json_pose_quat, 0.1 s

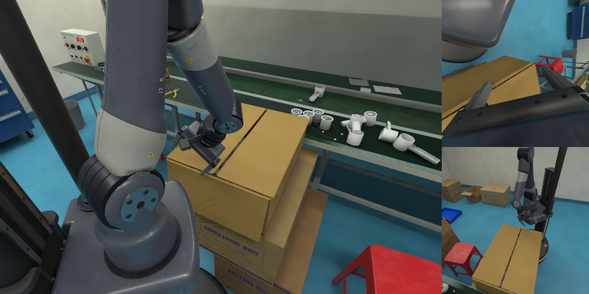R 195 226 933, -42 40 -82, -59 56 58, 110. Camera 159 -309 1381, 19 77 -61, 97 -25 -1
{"arm": {"position": [0.195, 0.226, 0.933], "rotation": [0.118, 0.375, -0.876, -0.279], "gripper": 0.110}}

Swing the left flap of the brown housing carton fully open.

{"arm": {"position": [0.197, 0.229, 0.929], "rotation": [0.117, 0.375, -0.876, -0.279]}}
